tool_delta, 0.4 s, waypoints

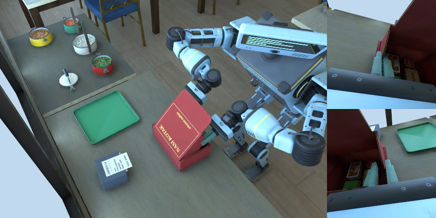R 50 1038 857, -78 38 -50, -55 -2 83, 20. L 142 1043 666, -79 35 -50, -54 -1 84, 2. Base. Camera 1175, -2 78 63, 100 2 0

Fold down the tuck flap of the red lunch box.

R518471433518488491503 L497500502501498501498 B500500500
